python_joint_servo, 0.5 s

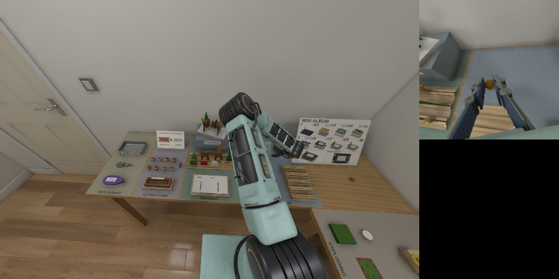R joints -16 67 -56 113 127 71 54, 609 -153 130, 69 19 -70, 27 -96 1, 21. Torso joints 442. Base. Camera 1 139 780, 71 3 -71, 5 -100 0
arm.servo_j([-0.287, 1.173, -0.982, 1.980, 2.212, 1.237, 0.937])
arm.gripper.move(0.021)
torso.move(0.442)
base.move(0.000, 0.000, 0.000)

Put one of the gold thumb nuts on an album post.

arm.servo_j([-0.291, 1.172, -0.999, 2.227, 2.097, 1.511, 0.587])
arm.gripper.move(0.011)
torso.move(0.441)
